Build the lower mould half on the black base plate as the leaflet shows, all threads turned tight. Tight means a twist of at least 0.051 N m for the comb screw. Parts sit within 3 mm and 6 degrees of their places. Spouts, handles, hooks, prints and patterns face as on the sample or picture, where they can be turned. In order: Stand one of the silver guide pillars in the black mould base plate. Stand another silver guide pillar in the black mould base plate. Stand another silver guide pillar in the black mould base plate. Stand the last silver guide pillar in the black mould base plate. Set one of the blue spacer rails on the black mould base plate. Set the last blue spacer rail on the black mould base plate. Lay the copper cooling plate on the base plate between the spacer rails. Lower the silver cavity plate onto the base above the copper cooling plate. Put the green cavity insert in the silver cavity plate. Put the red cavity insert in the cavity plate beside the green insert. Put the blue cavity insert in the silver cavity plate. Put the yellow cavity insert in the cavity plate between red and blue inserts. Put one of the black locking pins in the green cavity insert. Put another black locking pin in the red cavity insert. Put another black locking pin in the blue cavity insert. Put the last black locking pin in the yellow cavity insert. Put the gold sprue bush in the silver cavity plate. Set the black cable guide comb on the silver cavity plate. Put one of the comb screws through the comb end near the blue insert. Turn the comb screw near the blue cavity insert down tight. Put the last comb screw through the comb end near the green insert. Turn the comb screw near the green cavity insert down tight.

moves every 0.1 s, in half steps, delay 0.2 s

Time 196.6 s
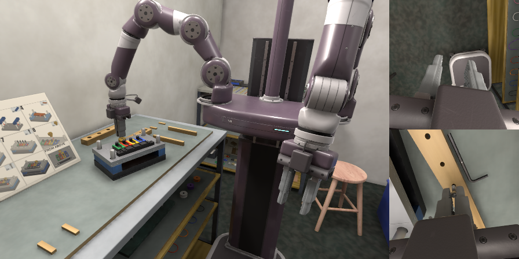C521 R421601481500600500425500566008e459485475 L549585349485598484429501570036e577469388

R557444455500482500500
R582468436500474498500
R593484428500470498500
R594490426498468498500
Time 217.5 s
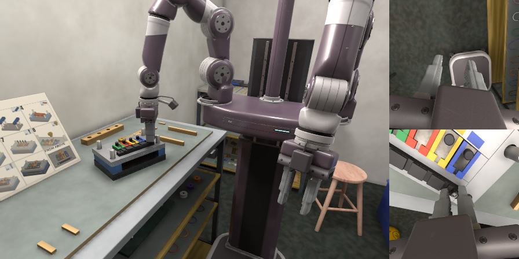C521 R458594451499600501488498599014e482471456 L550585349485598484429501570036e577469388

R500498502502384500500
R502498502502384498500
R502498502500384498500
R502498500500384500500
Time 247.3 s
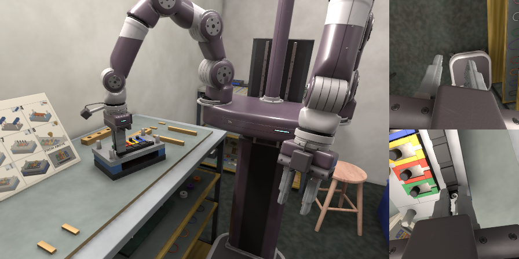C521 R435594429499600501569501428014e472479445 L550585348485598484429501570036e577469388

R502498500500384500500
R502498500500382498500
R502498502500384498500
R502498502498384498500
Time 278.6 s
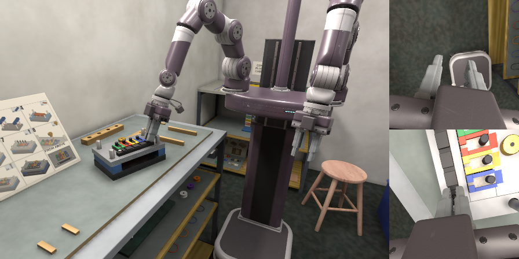C521 R455593449470592474434499576007e502481487 L578585404485598484428501570036e605469443

hold
hold
hold
R498500502500500500510
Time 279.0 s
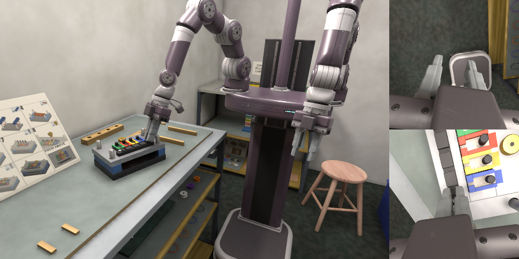C521 R455593449470592474434500575007e502481487 L578585404485598484428501570036e605469443

R496500503500502500507
hold
hold
R502498500
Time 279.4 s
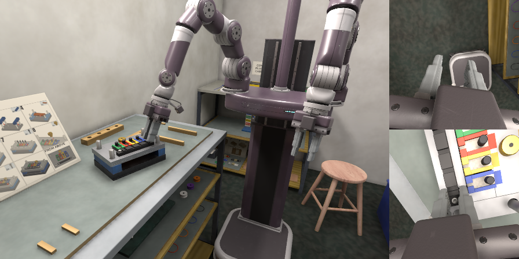C521 R455593450470592474434500575016e501481487 L578585404485598484428501570036e605469443

hold
hold
hold
R502478502
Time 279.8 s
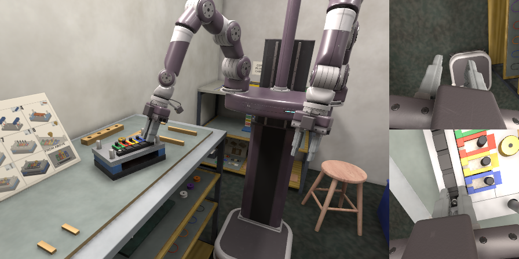C521 R455594449470592475434500576014e501481486 L578585404485598484428501570036e605469443

R503460506500498500500
R514458524500490500500
R529460548502482498500
R543456574505474495500
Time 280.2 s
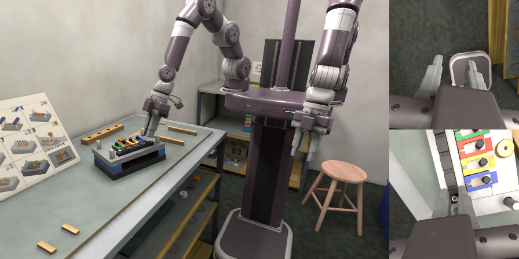C521 R455588450471592474433500574014e502478487 L578585404485598484428501570036e605469443

R554454590507468493540
R555456594507466493540
R552460588507466495540
R540470568507474495517
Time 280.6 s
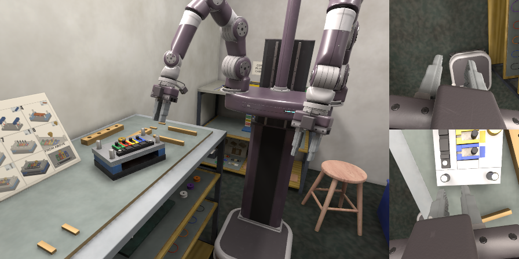C521 R464579466479594472419500559038e511470501 L578585404485598484428501570036e605469443

R528480546508482497500
R516490524
R506498509
hold
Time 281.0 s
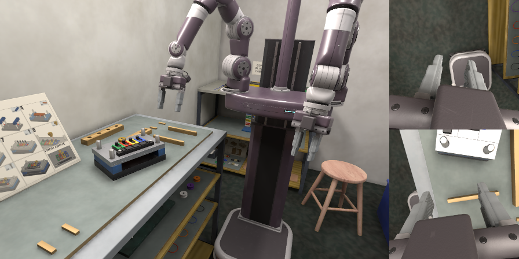C521 R472573479486595473410499544070e519464511 L578585404485598484428501570036e605469443

hold
R502498502
hold
hold
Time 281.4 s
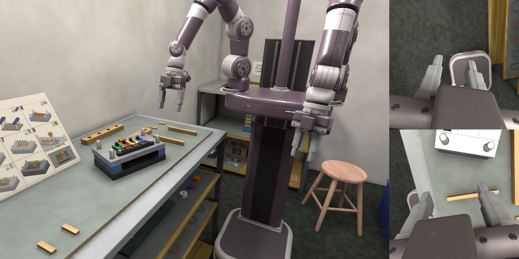C521 R472573479487595474410500544070e520463511 L578585404485598484428501570036e605469443

hold
hold
hold
hold
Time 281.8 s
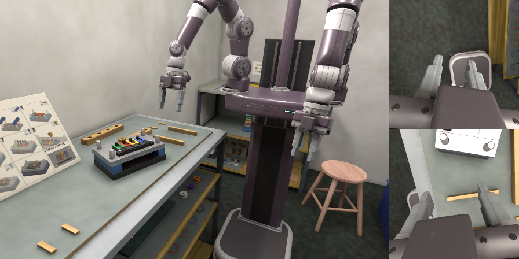C521 R472573479487596474410500544070e520463511 L578585404485598484428501570036e605469443

hold
hold
hold
hold
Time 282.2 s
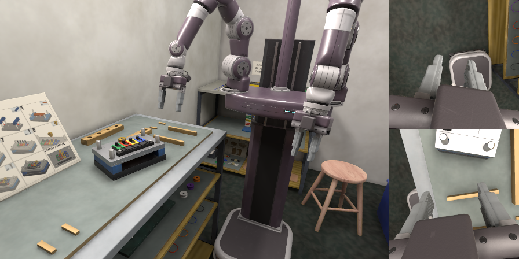C521 R472573479487596474410500544070e520463511 L578585404485598484428501570036e605469443

done
